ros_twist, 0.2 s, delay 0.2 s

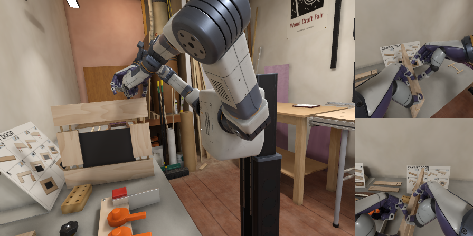R 456 -52 379, 1 62 -79, 100 -1 1, 36, tips 14 12 124, 15 82 126, 6 44 74, -10 41 65, -22 39 60. L 407 -29 358, 0 -62 -78, -100 0 -1, 27, tips 16 -18 124, 15 -77 125, 6 -43 74, -10 -40 66, -21 -39 60. Base. Camera 359 720 386, -15 -97 -18, -98 16 -8

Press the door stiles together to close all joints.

right_twist: {linear: {x: -0.008, y: 0.019, z: -0.051}, angular: {x: 0.00, y: 0.00, z: 0.00}}
right_gripper: {position: 0.025}
right_thumb: {thumb_x: 0.001, thumb_y: 0.030, thumb_z: -0.002}
right_index: {index_x: 0.003, index_y: -0.030, index_z: -0.002}
right_middle: {middle_x: 0.000, middle_y: 0.000, middle_z: 0.000}
right_ring: {ring_x: 0.000, ring_y: 0.000, ring_z: 0.000}
right_little: {little_x: 0.002, little_y: 0.000, little_z: -0.005}
left_twist: {linear: {x: 0.001, y: 0.001, z: -0.009}, angular: {x: 0.00, y: 0.00, z: 0.00}}
left_gripper: {position: 0.011}
left_thumb: {thumb_x: 0.011, thumb_y: -0.058, thumb_z: -0.009}
left_index: {index_x: 0.006, index_y: 0.060, index_z: -0.010}
left_middle: {middle_x: 0.000, middle_y: -0.001, middle_z: -0.011}
left_ring: {ring_x: 0.000, ring_y: 0.000, ring_z: -0.015}
left_little: {little_x: 0.001, little_y: 0.000, little_z: -0.016}
cmd_vel: {linear: {x: 0.000, y: 0.000}, angular: {z: 0.00}}
